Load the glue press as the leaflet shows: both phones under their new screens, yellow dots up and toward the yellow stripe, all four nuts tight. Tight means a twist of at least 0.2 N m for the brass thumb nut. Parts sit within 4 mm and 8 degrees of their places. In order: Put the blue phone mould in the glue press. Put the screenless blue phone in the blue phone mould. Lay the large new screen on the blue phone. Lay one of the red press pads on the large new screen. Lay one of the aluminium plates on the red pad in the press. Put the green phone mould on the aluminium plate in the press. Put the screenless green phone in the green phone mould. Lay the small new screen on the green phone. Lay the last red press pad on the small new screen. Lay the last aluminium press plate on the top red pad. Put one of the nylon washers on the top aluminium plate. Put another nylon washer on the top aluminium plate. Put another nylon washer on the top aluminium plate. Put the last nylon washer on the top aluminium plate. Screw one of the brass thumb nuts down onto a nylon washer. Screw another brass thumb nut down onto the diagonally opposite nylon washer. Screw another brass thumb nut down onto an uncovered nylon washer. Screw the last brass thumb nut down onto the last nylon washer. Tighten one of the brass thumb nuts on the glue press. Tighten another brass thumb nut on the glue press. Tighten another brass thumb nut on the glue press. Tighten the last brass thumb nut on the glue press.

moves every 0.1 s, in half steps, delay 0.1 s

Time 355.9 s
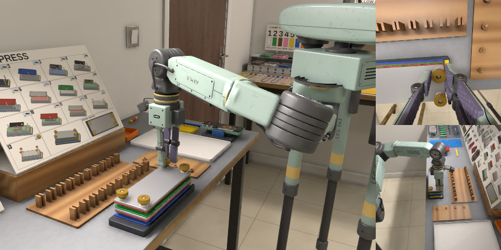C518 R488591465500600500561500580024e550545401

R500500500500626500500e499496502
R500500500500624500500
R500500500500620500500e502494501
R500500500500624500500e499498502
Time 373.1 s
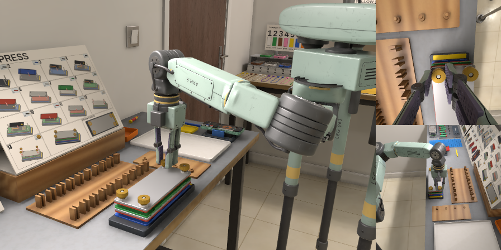C518 R488592466500600500586500448024e550546401

R500500500500622500500e497498503
R500500500500624500500e496506501
R500500500500624500500e499496502
R500500500500624500500
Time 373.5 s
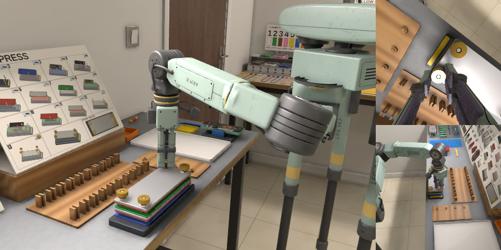C518 R488592466500600500503500400024e550546401

R500500500500618500500
R500500500500572500500e494514500
R500500500500528500500
hold
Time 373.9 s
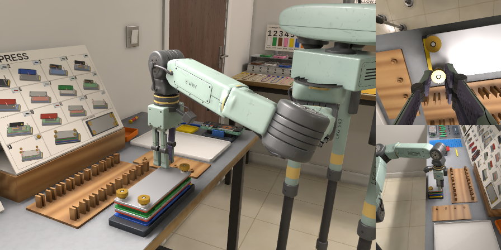C518 R488592466500600500440500420024e549549401

hold
R500500500500500500515
R500500500500500500511
hold
